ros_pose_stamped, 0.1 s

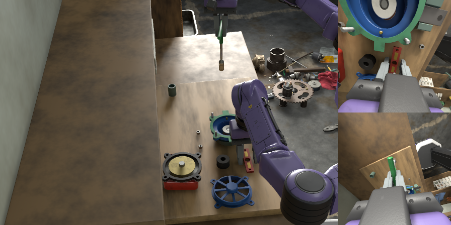R 452 -339 215, 0 0 -100, -99 17 0, 11. L 406 42 32, 0 0 -100, -100 -7 0, 32. Base. Camera 538 1027 982, 6 -78 -62, -100 -1 -7
right_pose: {position: {x: 0.4522, y: -0.3392, z: 0.2151}, orientation: {x: -0.644, y: 0.765, z: 0.001, w: 0.000}}
right_gripper: {position: 0.0111}
left_pose: {position: {x: 0.4064, y: 0.0421, z: 0.0324}, orientation: {x: 0.730, y: -0.684, z: -0.001, w: 0.000}}
left_gripper: {position: 0.0316}
base: {forward: 0.0000, left: 0.0000, turn_left: 0.000}

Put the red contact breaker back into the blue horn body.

right_pose: {position: {x: 0.4520, y: -0.3391, z: 0.2157}, orientation: {x: -0.644, y: 0.765, z: 0.001, w: 0.000}}
right_gripper: {position: 0.0000}
left_pose: {position: {x: 0.4066, y: 0.0420, z: 0.0323}, orientation: {x: 0.730, y: -0.683, z: 0.000, w: 0.000}}
left_gripper: {position: 0.0000}
base: {forward: -0.0002, left: 0.0000, turn_left: 0.000}
